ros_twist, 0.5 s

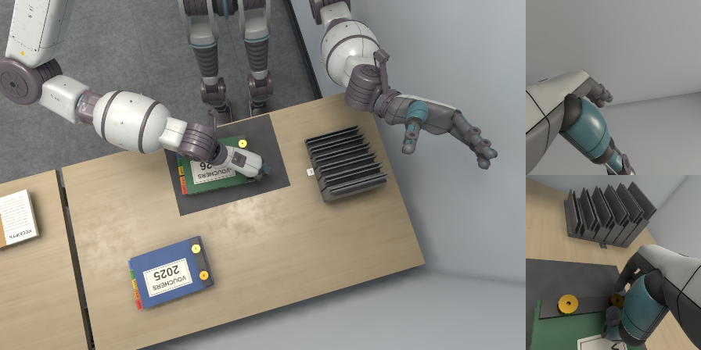R 462 7 46, 2 3 -100, 46 89 4, 17, tips 24 32 133, 25 84 135, 9 55 92. L 574 372 524, 81 -17 56, -22 -97 2, 119, tips 21 14 152, 30 -130 154, 6 -130 154. Base. Camera 703 12 1189, -19 3 -98, 13 99 1

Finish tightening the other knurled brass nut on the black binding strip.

right_twist: {linear: {x: 0.005, y: -0.003, z: -0.002}, angular: {x: 0.00, y: 0.00, z: -0.02}}
right_gripper: {position: 0.014}
right_thumb: {thumb_x: 0.000, thumb_y: 0.006, thumb_z: 0.000}
right_index: {index_x: 0.000, index_y: -0.006, index_z: 0.000}
right_middle: {middle_x: 0.000, middle_y: 0.000, middle_z: 0.000}
left_twist: {linear: {x: 0.000, y: 0.000, z: 0.000}, angular: {x: 0.00, y: 0.00, z: 0.00}}
left_gripper: {position: 0.119}
left_thumb: {thumb_x: 0.000, thumb_y: 0.000, thumb_z: 0.000}
left_index: {index_x: 0.000, index_y: 0.000, index_z: 0.000}
left_middle: {middle_x: 0.000, middle_y: 0.000, middle_z: 0.000}
cmd_vel: {linear: {x: 0.000, y: 0.000}, angular: {z: 0.000}}
